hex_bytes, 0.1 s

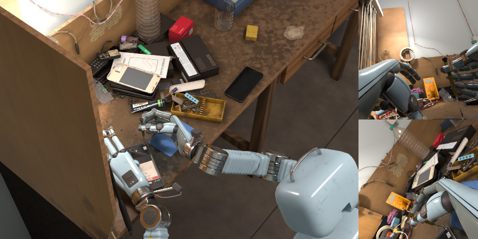R -100 1282 973, -100 0 -9, -9 26 96, 4, tips 17 76 127, 24 94 125, 7 100 128, -11 108 123, -28 111 106. L -161 1323 919, -10 59 80, 60 68 -43, 108, tips 15 -30 126, 25 -155 128, 6 -155 127, -9 -63 72, -21 -61 62. Camera 2145, 0 79 61, 100 0 0

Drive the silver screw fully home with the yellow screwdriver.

8098057F98CA7C6803FFF800800800800800800800800800800800800800800800800800800800800800000800800800800800800800800800800800800800800800
